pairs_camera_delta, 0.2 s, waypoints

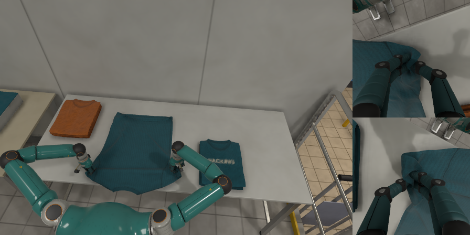R 1 320 1408, -4 68 74, -93 24 -27, 0, tips 0 -9 146, 12 4 147, -12 5 148. L -538 332 1421, -3 67 75, -91 -33 26, 0, tips 0 5 145, 12 -7 146, -12 -8 145. Base. Camera 1332, 4 -67 -74

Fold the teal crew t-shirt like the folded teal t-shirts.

R: position x=+0 y=+0 z=+0 rotation rx=+0.0 ry=+0.1 rz=+0.0 thumb thumb_x=+0 thumb_y=+32 thumb_z=-21 index index_x=+0 index_y=-23 index_z=-13 middle middle_x=+0 middle_y=-27 middle_z=-16 | L: position x=+0 y=+0 z=+0 thumb thumb_x=+0 thumb_y=-10 thumb_z=-8 index index_x=+0 index_y=+7 index_z=-5 middle middle_x=+0 middle_y=+5 middle_z=-3
